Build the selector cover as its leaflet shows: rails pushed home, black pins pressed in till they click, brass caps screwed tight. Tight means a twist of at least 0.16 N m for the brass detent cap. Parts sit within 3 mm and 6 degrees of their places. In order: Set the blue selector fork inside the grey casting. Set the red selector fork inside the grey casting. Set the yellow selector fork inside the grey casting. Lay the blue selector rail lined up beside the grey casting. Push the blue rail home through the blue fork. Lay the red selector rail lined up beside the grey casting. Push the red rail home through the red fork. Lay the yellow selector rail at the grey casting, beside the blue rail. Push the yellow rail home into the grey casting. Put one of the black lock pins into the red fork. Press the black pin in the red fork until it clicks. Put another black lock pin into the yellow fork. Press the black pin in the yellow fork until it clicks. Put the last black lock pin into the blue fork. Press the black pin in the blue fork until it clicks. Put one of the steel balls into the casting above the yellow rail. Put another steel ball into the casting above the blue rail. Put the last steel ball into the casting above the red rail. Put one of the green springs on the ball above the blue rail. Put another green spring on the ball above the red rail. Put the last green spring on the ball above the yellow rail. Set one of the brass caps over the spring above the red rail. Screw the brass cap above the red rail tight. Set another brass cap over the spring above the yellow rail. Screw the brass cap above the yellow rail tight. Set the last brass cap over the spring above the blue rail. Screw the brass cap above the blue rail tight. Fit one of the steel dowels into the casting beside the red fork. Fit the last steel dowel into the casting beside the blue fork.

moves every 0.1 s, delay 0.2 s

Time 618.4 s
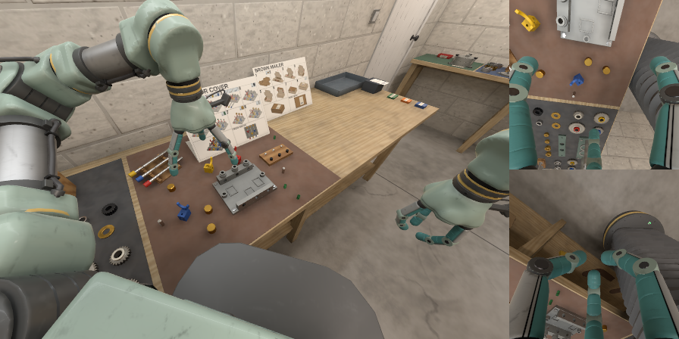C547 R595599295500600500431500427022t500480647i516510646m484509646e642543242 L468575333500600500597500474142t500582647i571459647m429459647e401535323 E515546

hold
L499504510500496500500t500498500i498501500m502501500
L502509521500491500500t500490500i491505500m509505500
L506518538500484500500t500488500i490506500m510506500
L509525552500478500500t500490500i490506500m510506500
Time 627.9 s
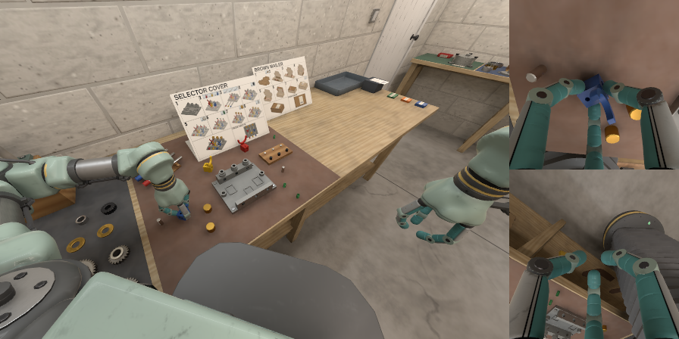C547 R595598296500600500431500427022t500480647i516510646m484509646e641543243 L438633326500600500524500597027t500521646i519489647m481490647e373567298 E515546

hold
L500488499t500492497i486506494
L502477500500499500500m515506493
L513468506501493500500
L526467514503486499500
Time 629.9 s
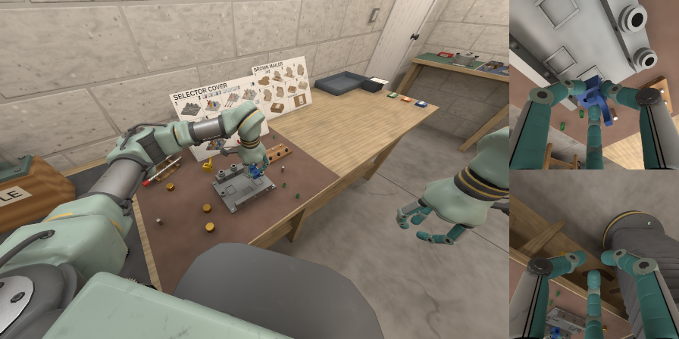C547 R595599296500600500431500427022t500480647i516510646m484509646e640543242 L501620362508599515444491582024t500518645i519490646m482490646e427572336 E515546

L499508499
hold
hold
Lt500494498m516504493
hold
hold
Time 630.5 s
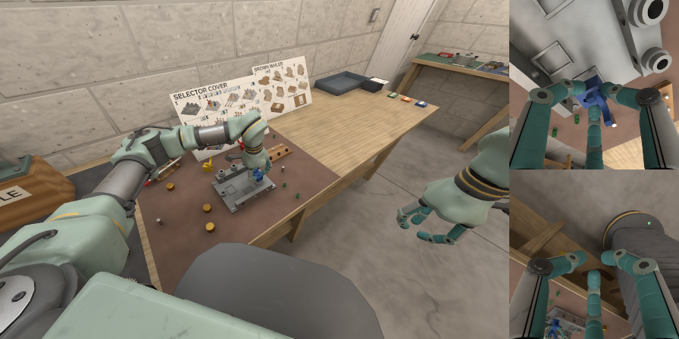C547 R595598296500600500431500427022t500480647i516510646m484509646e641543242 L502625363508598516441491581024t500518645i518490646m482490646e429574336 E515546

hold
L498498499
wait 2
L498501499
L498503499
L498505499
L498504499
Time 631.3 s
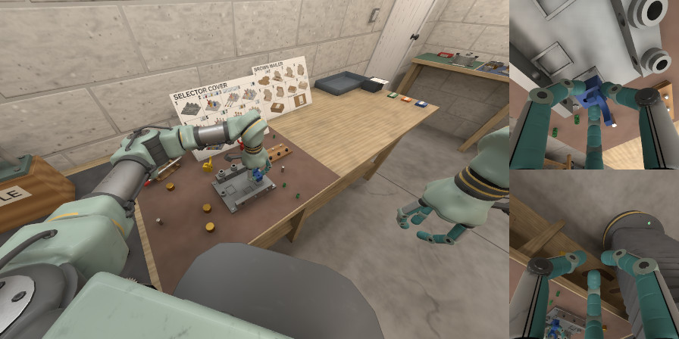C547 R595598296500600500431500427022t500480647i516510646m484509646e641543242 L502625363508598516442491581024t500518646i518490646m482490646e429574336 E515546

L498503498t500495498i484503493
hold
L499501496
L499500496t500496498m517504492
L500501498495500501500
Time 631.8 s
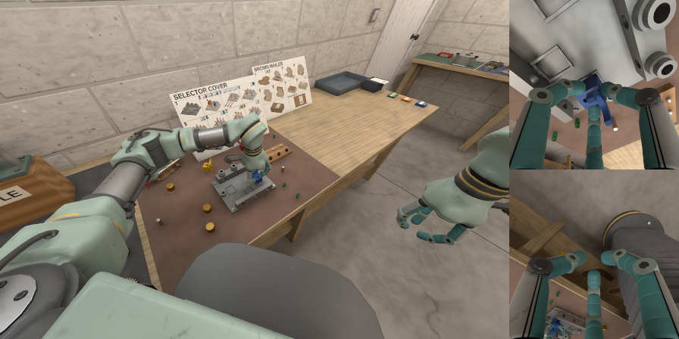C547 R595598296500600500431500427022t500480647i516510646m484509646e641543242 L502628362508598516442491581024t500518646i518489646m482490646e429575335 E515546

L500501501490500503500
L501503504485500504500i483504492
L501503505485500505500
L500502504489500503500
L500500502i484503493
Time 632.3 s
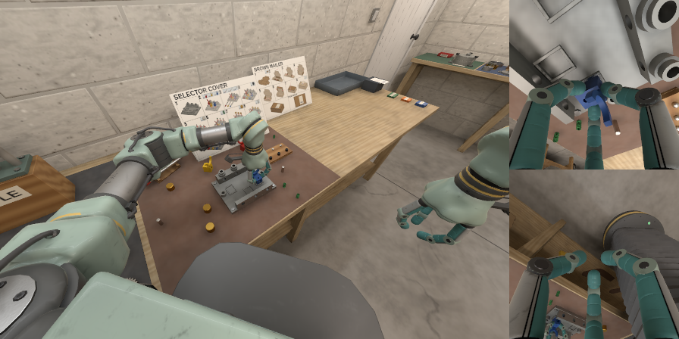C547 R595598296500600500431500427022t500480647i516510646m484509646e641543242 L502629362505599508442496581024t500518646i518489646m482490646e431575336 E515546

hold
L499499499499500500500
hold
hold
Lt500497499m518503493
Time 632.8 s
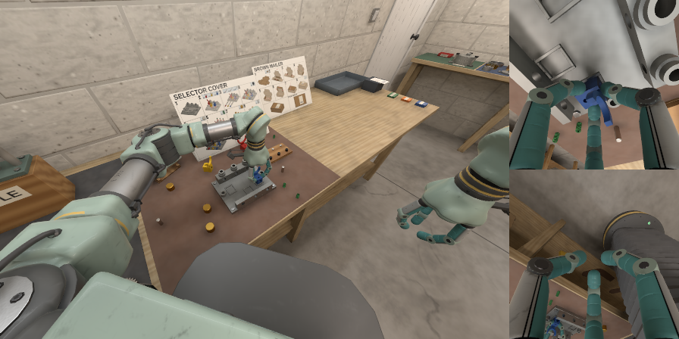C547 R595598296500600500431500427022t500480647i516510646m484509646e641543242 L502629363503600498442503581024t500518646i518489646m482490646e435573337 E515546

Lt500498500i492502497m509502497
Lt500499500i499500500m500501500
Lt500501500i501499500m499499500
Lt500503500i502498500m498499500
Lt500504500i502498500m498498500
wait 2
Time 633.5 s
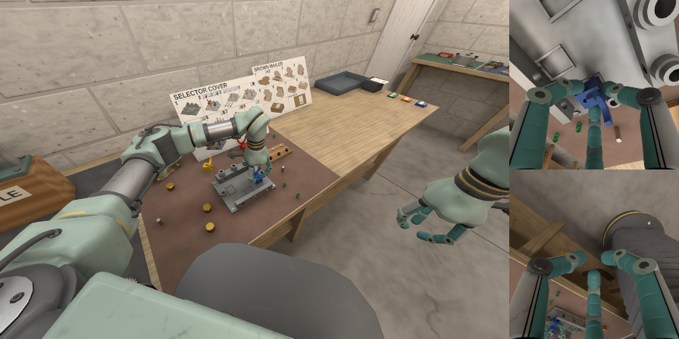C547 R595598296500600500431500427022t500480647i516510646m484509646e641543242 L502629363503600498442503581028t500520646i520489646m479489647e435573337 E515546

Lt500502500
L499493499t500502500i501500500
L499484500t500502500
L497471502t500505500i504498500m497498500
L493458505
L483456513501500501500
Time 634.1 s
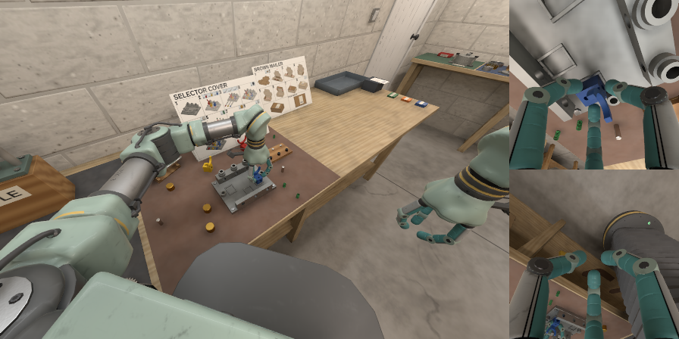C547 R595598296500600500431500427022t500480647i516510646m484509646e641543242 L502627363503600498442503581035t500525646i522487646m478487647e435572337 E515546

L469464527
L456476539
L448484546501500501500
L447487546
L450489544
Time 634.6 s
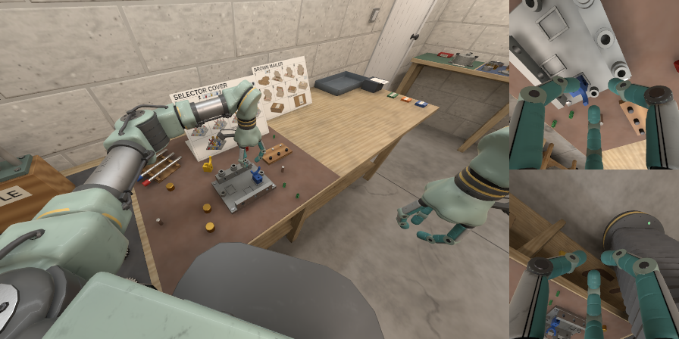C547 R595598296500600500431500427022t500480647i516510646m484509646e641543242 L492614373502600499442502581042t500529646i525485647m475486647e431562338 E515546

L459494535501500501500
L471503524
L484508513
L492508505
hold
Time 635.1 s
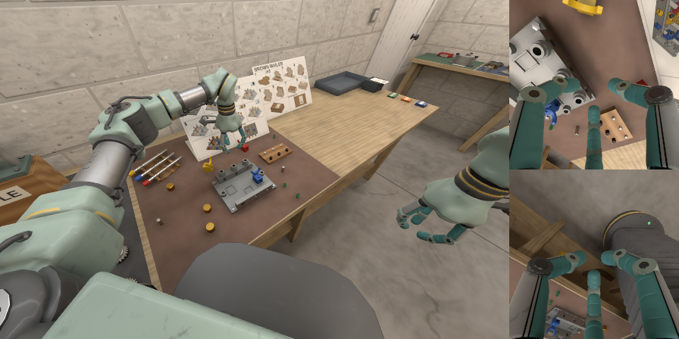C547 R595598296500600500431500427022t500480647i516510646m484509646e641543242 L476612388500600500442501581042t500529646i525485647m475486647e427557337 E515546

L499500499
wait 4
L500499499
hold
hold
B503496500
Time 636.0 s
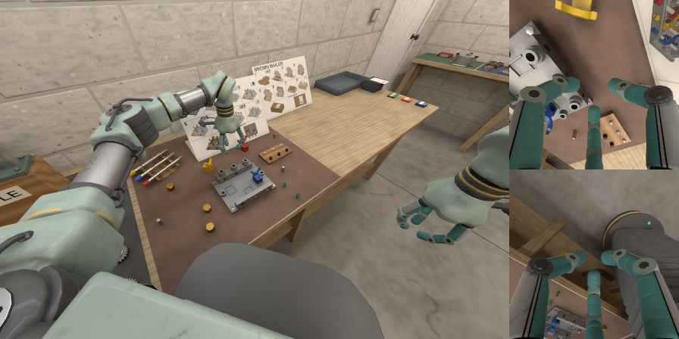C547 R595598296500600500431500427022t500480647i516510646m484509646e641543242 L475613389500600500442500581042t500529646i525485647m475486647e426558337 E515546

B511487500
B521476501
L505499501 B526470501
B524473501
B515484500
B510492500
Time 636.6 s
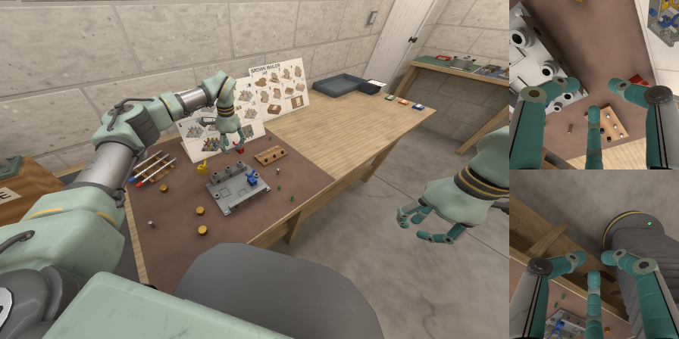C546 R596598296501600500431501427022t500480647i516510646m484509646e645543245 L476613390501600500442500581042t500529646i525485647m475486647e432558339 E515546

B514491501
B525485502
B531481501
B529482500
B518488500
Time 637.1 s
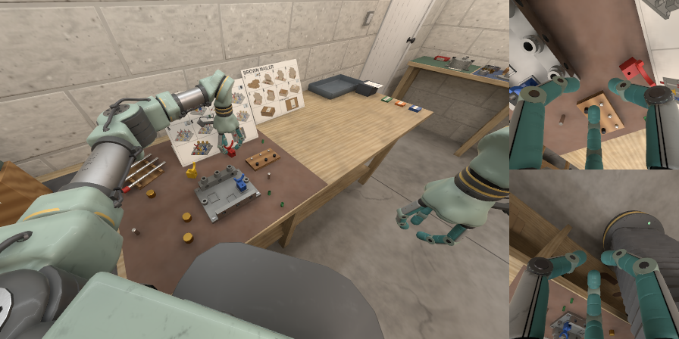C546 R595597296501600501432502427022t500480647i516510646m484509646e644543245 L475612390501600501442500581042t500529646i525485647m475486647e429558339 E515546

L498496495
hold
hold
hold
hold
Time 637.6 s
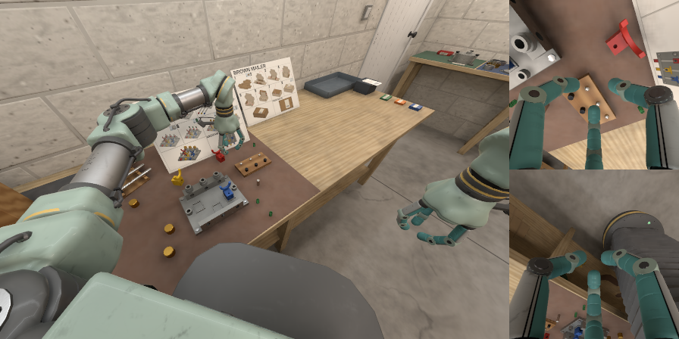C547 R593598294500600500431500427022t500480647i516510646m484509646e639542241 L473613388500600500442500581042t500529646i525485647m475486647e423557335 E515546

hold
hold
hold
hold
hold
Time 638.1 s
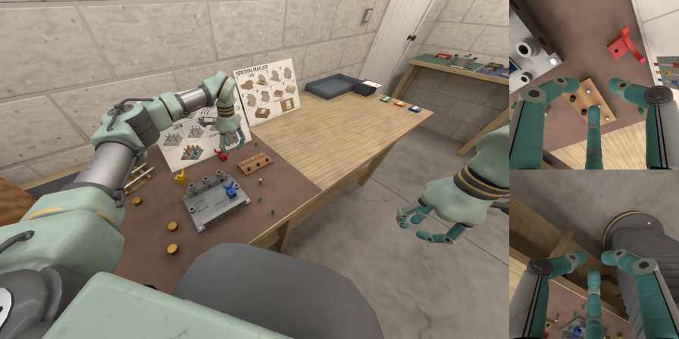C547 R595599296500600500431500427022t500480647i516510646m484509646e640543242 L475614389500600499442500581042t500529646i525485647m475486647e426558336 E515546

hold
hold
L492500506500498500500
L483501513500495500500
L471503522500491500500
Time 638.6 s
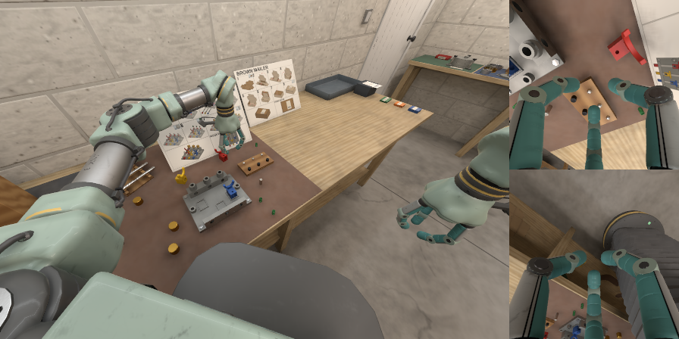C547 R595598296500600500431500427022t500480647i516510646m484509646e641543243 L475613389500600500442500581042t500529646i525485647m475486647e427558337 E515546

L465506528500489500500
L469511524500489500500
L479515516500491500500
L490513507
L496507502501497500500
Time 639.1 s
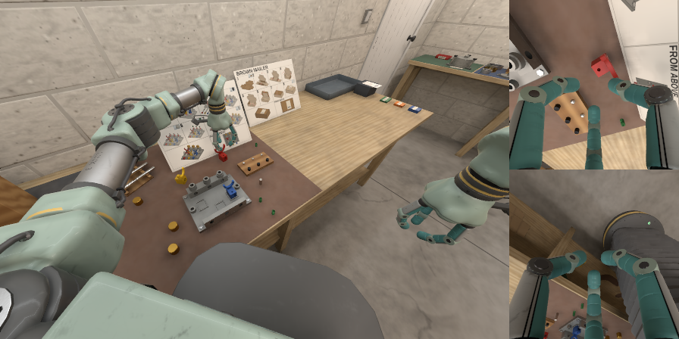C547 R595598296500600500431500427022t500480647i516510646m484509646e641543242 L465615397500600499433501574042t500529646i525485647m475486647e428558337 E515546

hold
hold
hold
hold
L499509499
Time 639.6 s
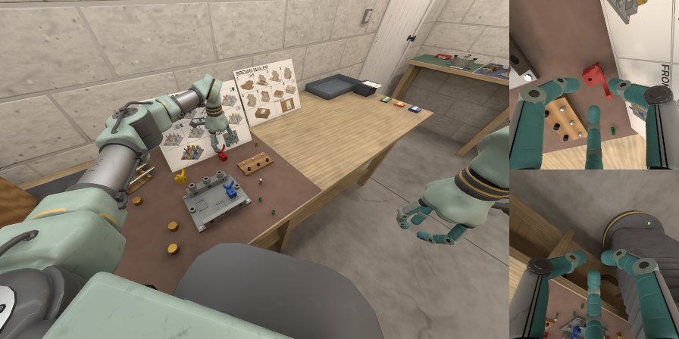C547 R595598296500600500431500427022t500480647i516510646m484509646e641543242 L463619399500600500429500571042t500529646i525485647m475486647e428560337 E515546

L499519499500501501500
L499529499
L500532499
L499529499
L499523498
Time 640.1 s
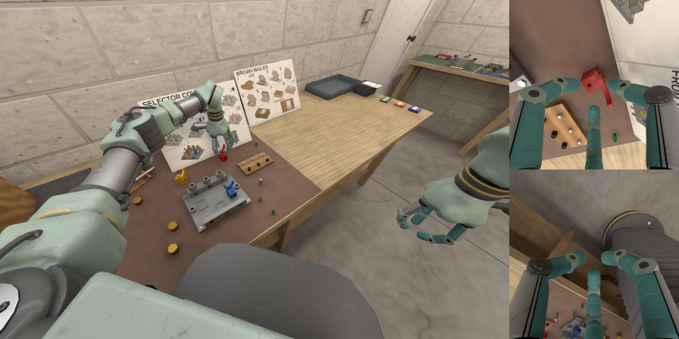C547 R595598296500600500431500427022t500480647i516510646m484509646e641543242 L463625400500600500430500571042t500529646i525485647m475486647e429563337 E515546

L499513498
hold
hold
Lt500497500i497502500m504502500
Lt500496500i496503500m505503500
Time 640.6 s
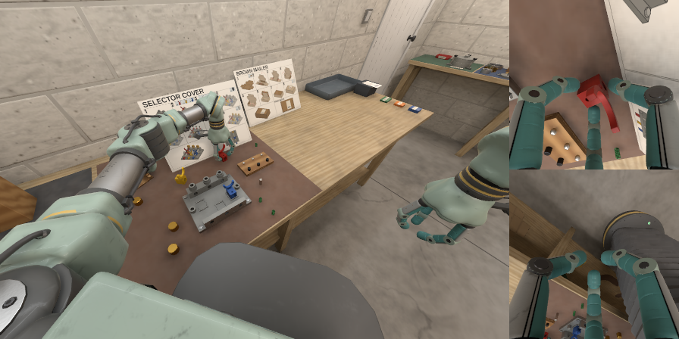C547 R595598295500600500431500427022t500480647i516510646m484509646e641543242 L463633400499600500430500571042t500529646i525485647m475486647e430568337 E515546

Lt500496500
Lt500496500i496502500m505503499
Lt500496500i496502500m505503499
Lt500496500i496502500m505503500
Lt500501500i499500499m501500499
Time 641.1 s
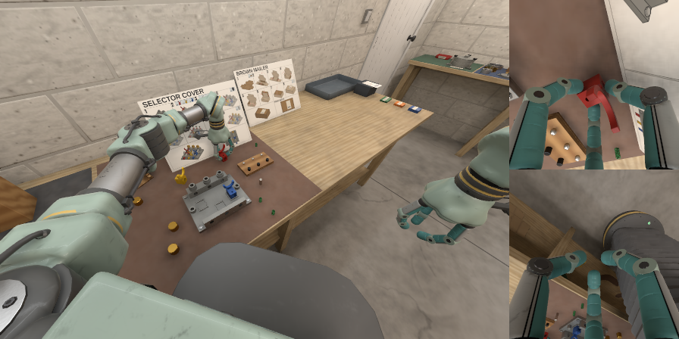C547 R595598296500600500431500427022t500480647i516510646m484509646e641543242 L463633400499600500430500571031t500524646i521488647m480489647e430568337 E515546

Lt500497498i494503497m506503497
Lt500492497i489506495m511506494
Lt500491497i488507495m512507495
Lt500494498i491505496m510505496
Li491504496
Lm510503496
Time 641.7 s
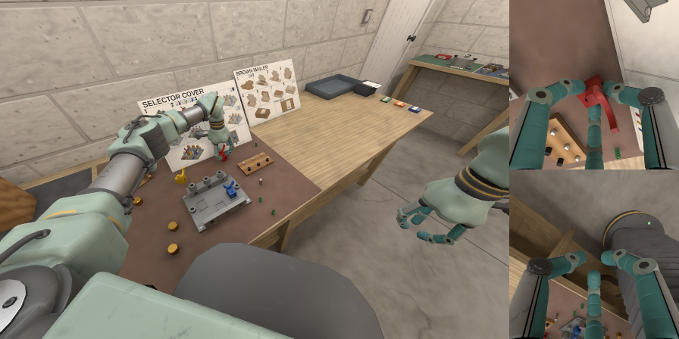C547 R595598295500600500431500427022t500480647i516510646m484509646e641543242 L463633400499600500430500571026t500521646i519490646m482491646e430568337 E515546

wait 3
Li490503496
hold
L499498499
hold
hold
L499498498
hold
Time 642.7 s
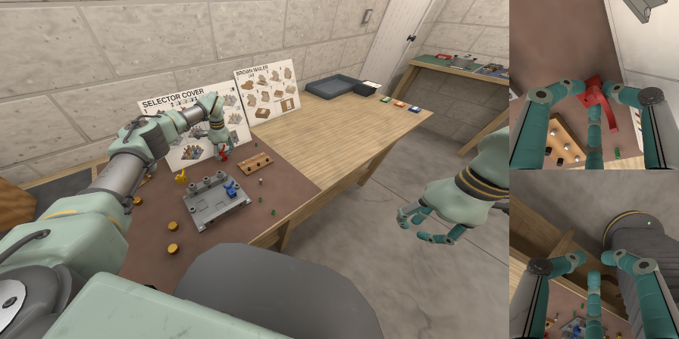C547 R595598295500600500431500427022t500480647i516510646m484509646e641543242 L463633400499600500430500571026t500521646i519490646m482491646e430568337 E515546

Li489502496
L499492498
L499482498
L499466496501501499500
L498452490503502499500
L496450477504503499500m511503495
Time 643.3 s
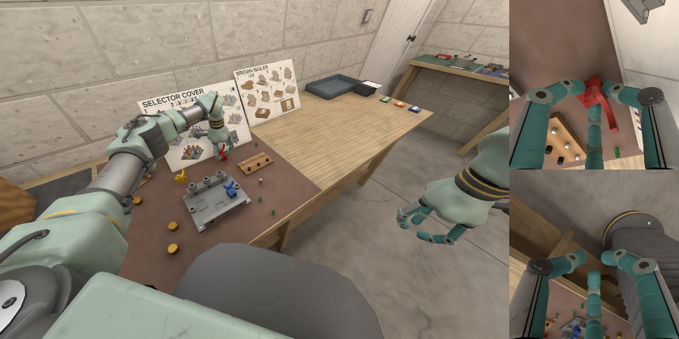C547 R595598295500600500431500427022t500480647i516510646m484509646e641543242 L462631399499600500430500571026t500521646i519489646m482491646e430567337 E515546

L493462460504504499500t500494498i488504495m513504495
L490477445504504499500t500493497i486505494m514505493
L488488434504504498500m515505493
L487491427504504498500
L487492422504504498500
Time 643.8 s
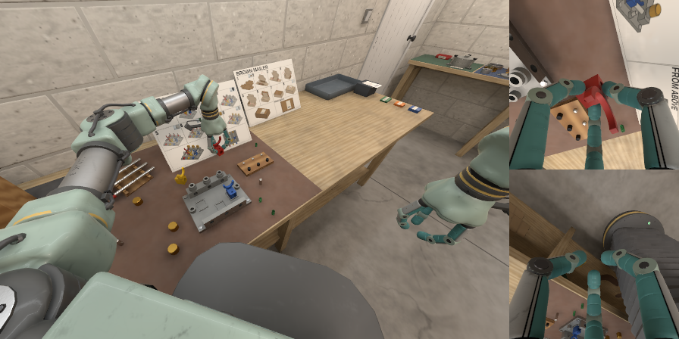C547 R595598295500600500431500427022t500480647i516510646m484509646e641543242 L461616390501600505433497574025t500520645i519489646m482490646e414560333 E515546

L487492420504504499500i485505493
L486492420504504499500
L486493420504504499500
L486497421504504499500
L488503426504504499500
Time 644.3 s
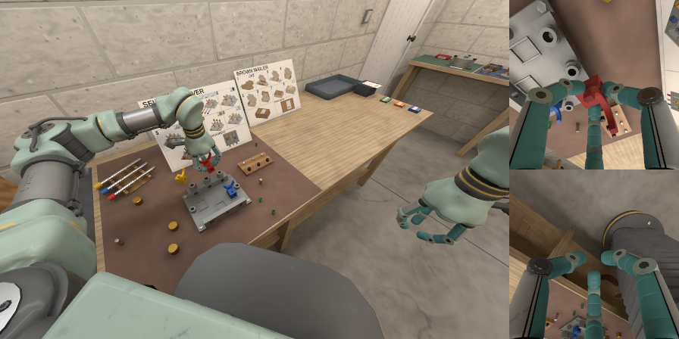C547 R595598296500600500431500427022t500480647i516510646m484509646e641543242 L456613360503599512437493577025t500520645i519489646m482490646e392561320 E515546

L491518445503504499500
L495531467503503499500
L498536486
L499532495
L500520499500501500500
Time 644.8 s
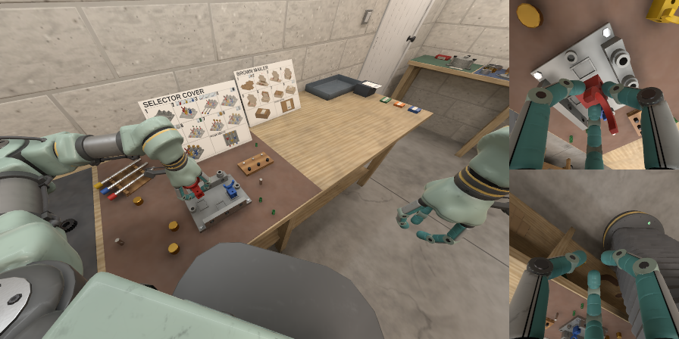C547 R595598296500600500431500427022t500480647i516510646m484509646e641543243 L452617335505598518441489580025t500520645i519489646m482490646e380563309 E515546

L500509499
L500502499m516504493
hold
hold
hold
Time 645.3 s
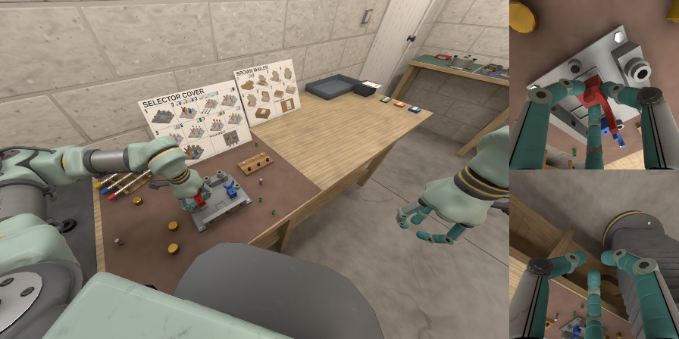C547 R595598296500600500431500427022t500480647i516510646m484509646e641543243 L451625334505598518442488581025t500520645i519489646m482490646e380567307 E515546

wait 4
L500501500t500495498i485504494
L500503500500500499500
L500505500
L499505499i484504493
L499503498
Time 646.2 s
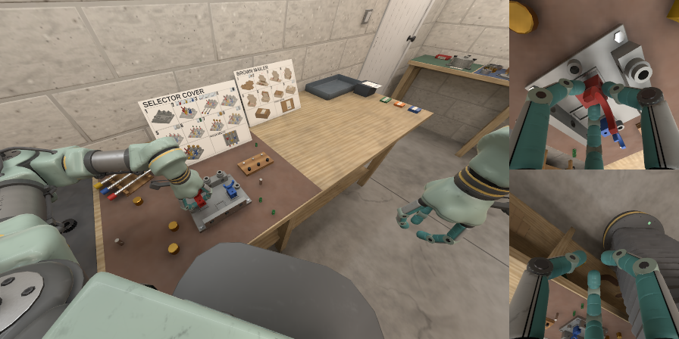C547 R595598296500600500431500427022t500480647i516510646m484509646e641543243 L451626334506598518442489581025t500520645i519489646m482490646e380567307 E515546

L499502498m515504493
L499500496
L500500496499500500500
L500501498495500501500
L501502501490500503500
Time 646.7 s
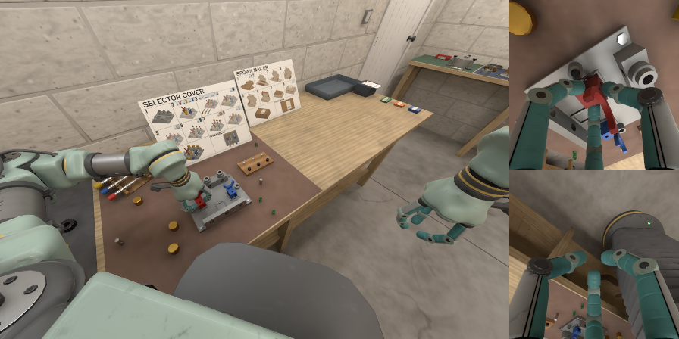C547 R595598296500600500431500427022t500480647i516510646m484509646e641543243 L451628334506598518442489581025t500520645i519489646m482490646e379568307 E515546

L502503505486500504500
L502503506485500505500
L502502504488500504500t500496498
hold
hold
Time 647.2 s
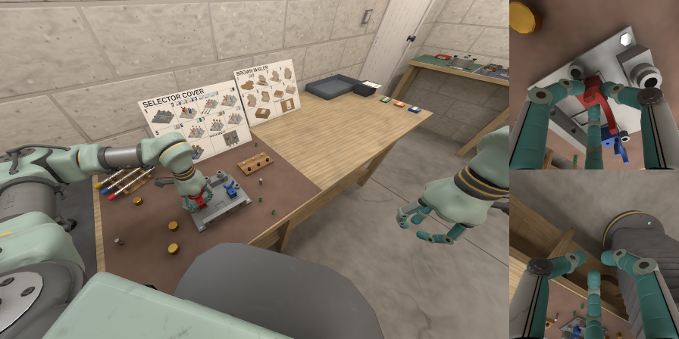C547 R595598296500600500431500427022t500480647i516510646m484509646e641543243 L452629335502600503442499582025t500520645i519489646m482490646e383569310 E515546

L499499499500500500500
hold
hold
Lt500498499i492502497m508502497
Lt500501500i500500501m501500500
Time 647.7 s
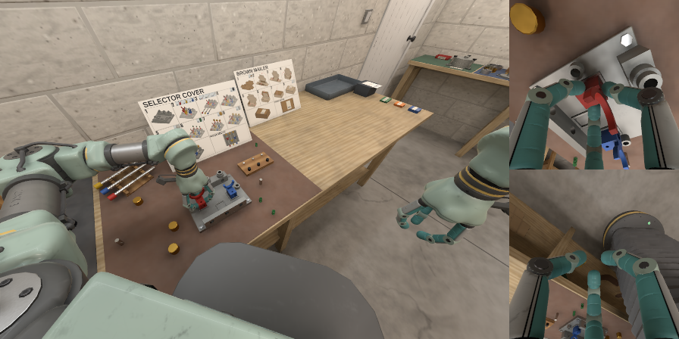C547 R595598296500600500431500427022t500480647i516510646m484509646e641543243 L452630335501600499442501582025t500520645i519489646m482490646e385569312 E515546

Lt500502500i501499500m499499500
Lt500503500i502499500m498498500
Lt500503500i502498499m498498500
Lt500502500
Lm499499500
Lt500502501i501499501m498499500
L500493499i501499501m498499500
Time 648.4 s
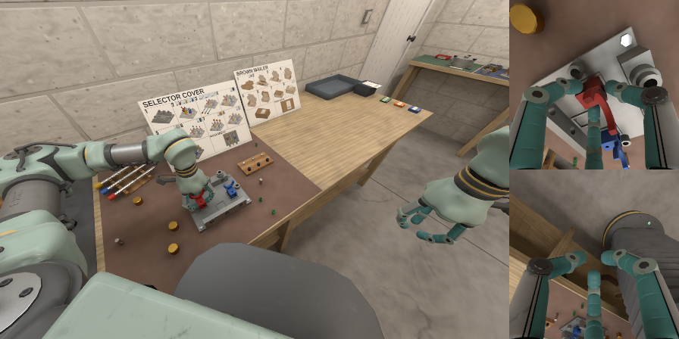C547 R595598296500600500431500427022t500480647i516510646m484509646e641543243 L452630335501600499442501582033t500524645i522487646m479488646e384569312 E515546

L500482499t500503501i501500501m498499500
L499464500500501500500t500503500i502499500m497499500
L498446502500504500500t500503500m498499500
L488446512500507500500
L473461528500509500500
L458483544500510500500i501500500
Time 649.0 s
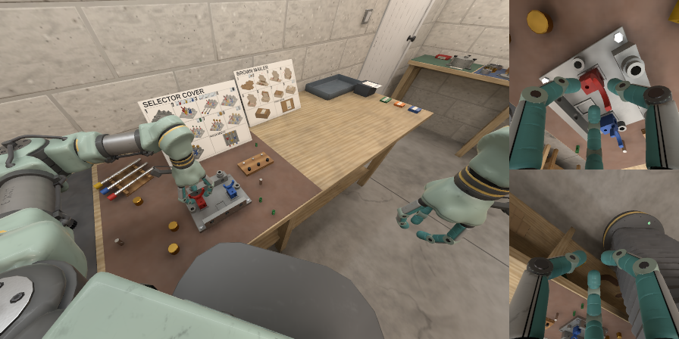C547 R595598296500600500431500427022t500480647i516510646m484509646e641543243 L451621335501600499443501582040t500528646i524486647m476486646e384565313 E515546

L448499554500510500500
L445506557501510500500
L446509555501510501500
L455511546501509501500
L469516532501507501500
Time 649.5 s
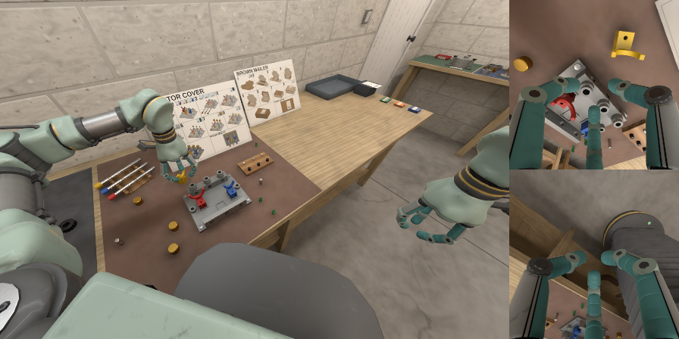C547 R595598296500600500431500427022t500480647i516510646m484509646e641543243 L434613354501600499456501590041t500529646i525486647m475486646e380558309 E515546

L483516518501505501500
hold
hold
hold
L500499499
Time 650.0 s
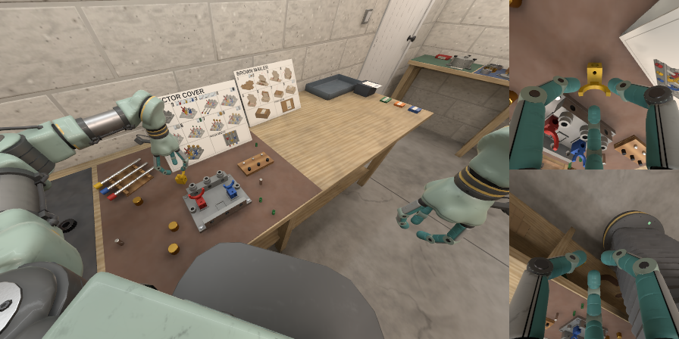C547 R595598296500600500431500427022t500480647i516510646m484509646e641543243 L424619365500600499463501593041t500529646i525486647m475486646e381559309 E515546

hold
L500501499
L500509499
L501519499
L501528499
L500531499
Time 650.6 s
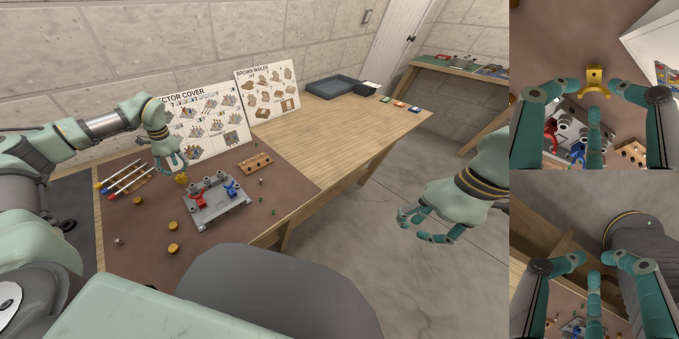C547 R595598296500600500431500427022t500480647i516510646m484509646e641543243 L424620365500600500463500593041t500529646i525486647m475486646e380560309 E515546

L500528499
L500522499
L500513498
L500506498
hold
